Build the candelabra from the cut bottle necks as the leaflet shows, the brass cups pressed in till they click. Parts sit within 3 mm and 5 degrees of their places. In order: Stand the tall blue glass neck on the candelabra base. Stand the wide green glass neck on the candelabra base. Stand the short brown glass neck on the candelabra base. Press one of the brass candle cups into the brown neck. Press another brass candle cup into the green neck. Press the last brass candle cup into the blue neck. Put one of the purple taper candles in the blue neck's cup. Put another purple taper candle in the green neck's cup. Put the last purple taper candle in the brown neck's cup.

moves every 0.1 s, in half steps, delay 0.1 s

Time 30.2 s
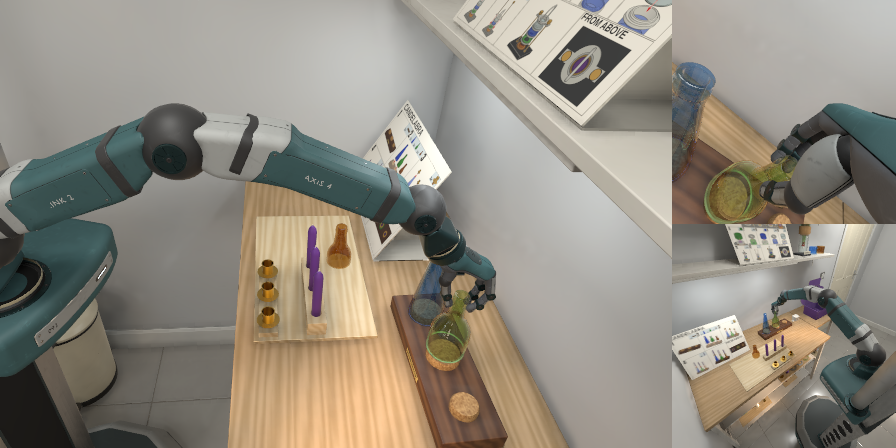C536 R566650404500600500600500507022t516526624i522563626m504563625e452573392

R499520498
R500520500
R500518500
R500512500
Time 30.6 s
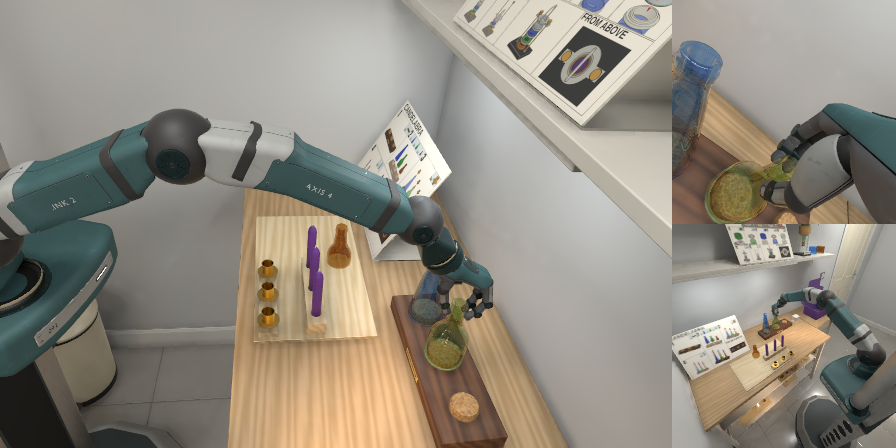C536 R566654403500600500600500507022t516526624i522563626m504563625e453575392

hold
hold
R499500498t500509498i499494498m500497499
Rt500499500i500499500m500499500
Rt500498500i500502500m500502500
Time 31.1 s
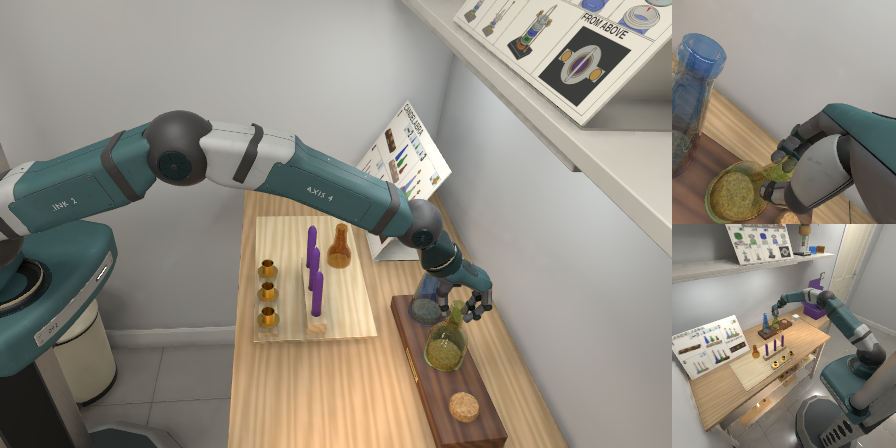C536 R566655403500600500600500507024t516525624i521563626m504563626e453575392

Rt500496500i500504500m500504500
Ri500504500m500505500
Ri500503500
Rt500501500i500504500m500504500
